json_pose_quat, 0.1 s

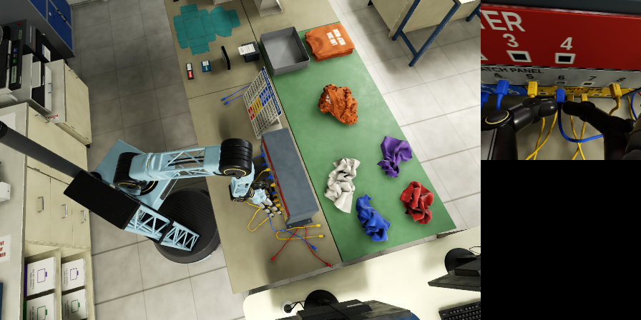R 370 -542 114, 45 -53 -72, -74 -67 3, 6, tips 0 -17 158, 30 125 156, 0 12 160, -30 118 163. Camera -26 -639 1659, 30 22 -93, 48 -88 -5
{"arm": {"position": [0.370, -0.542, 0.114], "rotation": [0.163, 0.850, -0.373, 0.334], "gripper": 0.006, "thumb": [0.000, -0.017, 0.158], "index": [0.030, 0.125, 0.156], "middle": [0.000, 0.012, 0.160], "ring": [-0.030, 0.118, 0.163]}}

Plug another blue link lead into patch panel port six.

{"arm": {"position": [0.372, -0.545, 0.114], "rotation": [0.166, 0.850, -0.371, 0.336], "gripper": 0.000, "thumb": [0.000, -0.009, 0.153], "index": [0.030, 0.125, 0.157], "middle": [0.000, 0.000, 0.153], "ring": [-0.030, 0.120, 0.161]}}
